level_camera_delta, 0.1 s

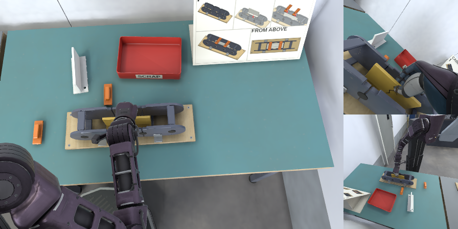R -157 897 310, -1 100 8, -7 -8 99, 3, tips 12 32 104, 20 48 105, 5 47 105, -9 34 51, -17 33 46. Base. Camera 1006, -1 94 34, 100 1 0

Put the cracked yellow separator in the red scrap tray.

R499477500500500500497t502513495i499494497m499493496r500500498l500500499 B500500500
